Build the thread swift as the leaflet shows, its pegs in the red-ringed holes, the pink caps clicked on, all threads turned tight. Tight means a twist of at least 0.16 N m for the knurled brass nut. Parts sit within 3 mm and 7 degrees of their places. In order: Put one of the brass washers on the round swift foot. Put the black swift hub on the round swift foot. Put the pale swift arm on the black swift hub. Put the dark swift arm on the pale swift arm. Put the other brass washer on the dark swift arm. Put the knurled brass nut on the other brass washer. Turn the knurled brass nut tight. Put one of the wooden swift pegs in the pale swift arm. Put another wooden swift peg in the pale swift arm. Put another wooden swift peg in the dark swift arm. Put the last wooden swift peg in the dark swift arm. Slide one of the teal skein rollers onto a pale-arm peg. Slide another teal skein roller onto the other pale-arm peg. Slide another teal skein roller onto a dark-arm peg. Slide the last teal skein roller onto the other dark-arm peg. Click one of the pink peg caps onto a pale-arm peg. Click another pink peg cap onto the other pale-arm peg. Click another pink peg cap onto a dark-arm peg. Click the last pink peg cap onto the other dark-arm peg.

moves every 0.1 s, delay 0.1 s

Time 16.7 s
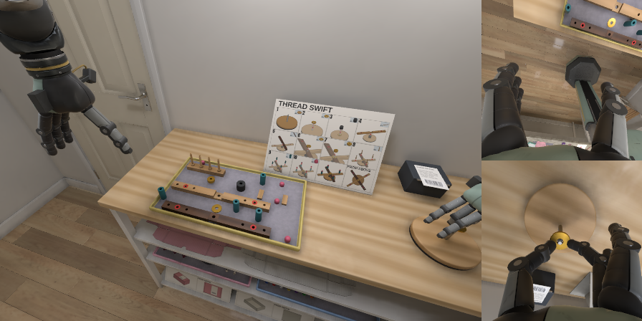C539 R651630338500600503401500485017t500482644i523579645m500516646r477579645e632540266 L418566342499600499599501489126t500576645i523426647m500426647r477426647e393488270

hold
hold
R499499499
hold
R499501499
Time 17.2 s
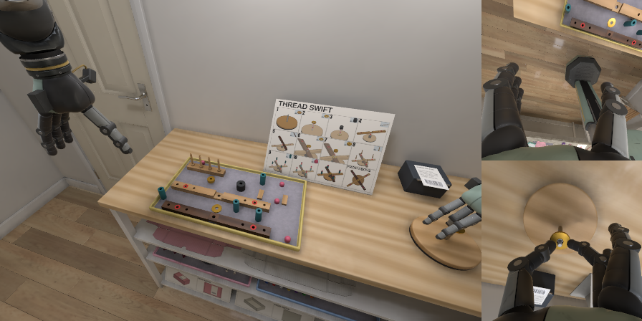C539 R651631338500600504401500485017t500482644i523579645m500516646r477579645e633541266 L418566342499600499599501489126t500576645i523426647m500426647r477426647e393488270

R499510498
R499520499e499506503
R500523499
R499521499501500500500
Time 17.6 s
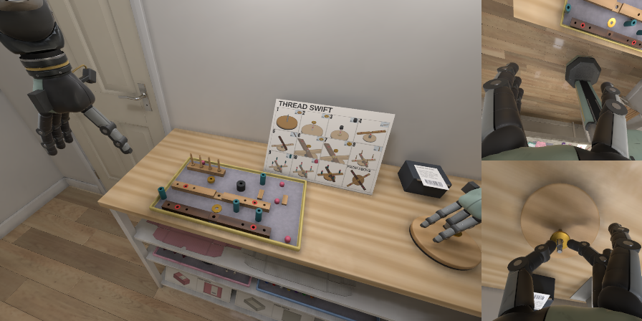C539 R651636338500600504401500485017t500482644i523579645m500516646r477579645e633542266 L418566342499600499599501489126t500576645i523426647m500426647r477426647e393488270

R499516499
R499509499e500509502
R499502499e500508502
hold
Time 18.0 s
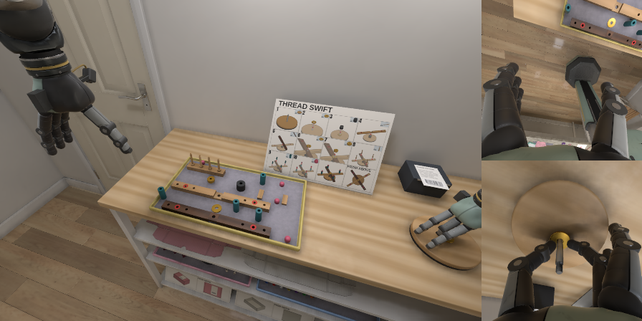C539 R651643338500600504401500485017t500482644i523579645m500516646r477579645e633546267 L418566342499600499599501489126t500576645i523426647m500426647r477426647e393488270

hold
R499499499
R499499499i500499500r500499500
R499500499t500506498i500505497m500490496r500505497
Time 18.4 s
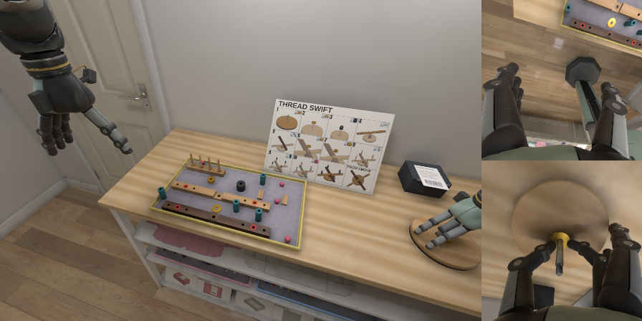C539 R651644338500600504401500485017t500482644i523579645m500516646r477579645e633547266 L418566342499600499599501489126t500576645i523426647m500426647r477426647e393488270

Rt500497499i500514492m500502499r500514492
R499500499t500490501i500518489m500510501r500518489
Rt500489500i500517489m500512501r500517489
Rt500489501i500512491r500512491
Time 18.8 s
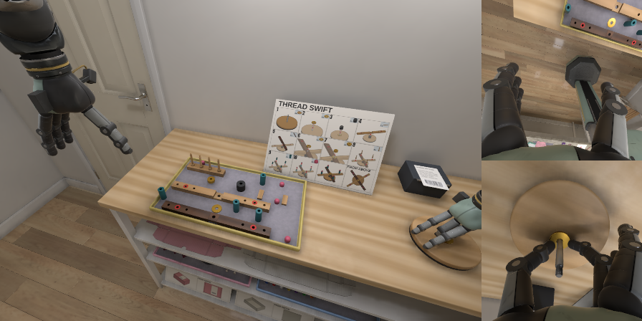C539 R651644338500600504401500485024t500479644i523592637m500520646r477592637e633547267 L418566342499600499599501489126t500576645i523426647m500426647r477426647e393488270

Rt500491501i500508493r500508493
Rt500497500m500502500
R499497500
R497492502t500501500
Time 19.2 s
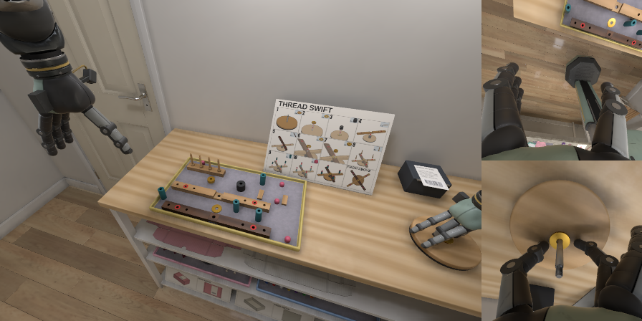C539 R651644338500600504401500485040t500470645i523601630m500528646r477601630e633547266 L418566342499600499599501489126t500576645i523426647m500426647r477426647e393488270

R494487507500501500500i500501500r500501500
R488487515499502500500
R481490524499503500500
R469492530500504500500
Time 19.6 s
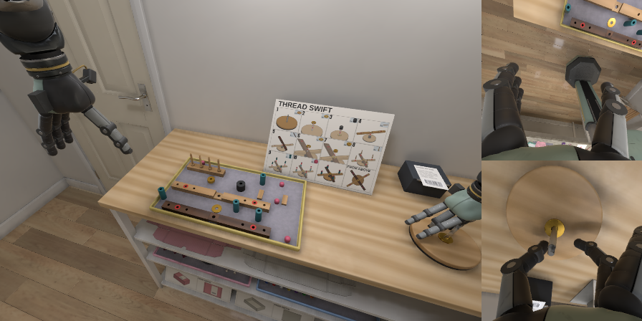C539 R648640343500600504401500487039t500471645i523603628m500528646r477603628e631546270 L418566342499600499599501489126t500576645i523426647m500426647r477426647e393488271

R457491532500505500500
R448492526500506500500
R443494519499506500500e482496520
R442495512499506500500e484496517
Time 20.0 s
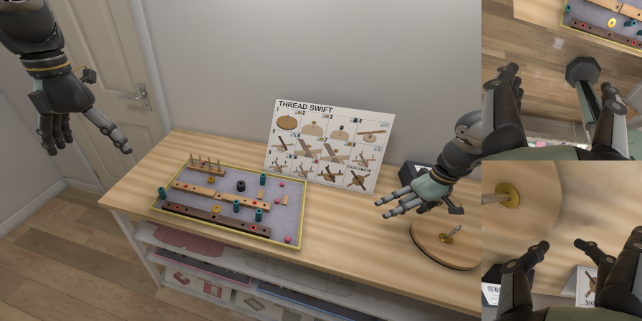C539 R628637356500600503400500496039t500471645i523603629m500528646r477603629e623545281 L418566342499600499599501489126t500576645i523426647m500426647r477426647e393488270

R441495509500506500500e485499516
R440497508500506500500e482494517
R441498507499506501500e478492519
R440497508499506501500e475496521
